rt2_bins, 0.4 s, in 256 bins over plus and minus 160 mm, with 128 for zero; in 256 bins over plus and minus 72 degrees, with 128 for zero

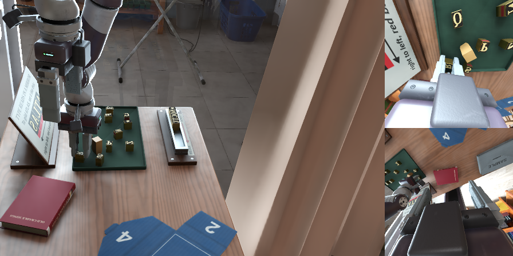R 349 -23 1088, 0 0 -100, 0 -100 0, 94. L 297 194 810, 0 0 -100, 100 7 0, 20. Base. Camera 619 -662 1485, -5 84 -54, 99 13 12

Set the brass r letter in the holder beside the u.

0 128 128 128 128 128 128 0 131 131 159 128 128 122 255 128 128 128
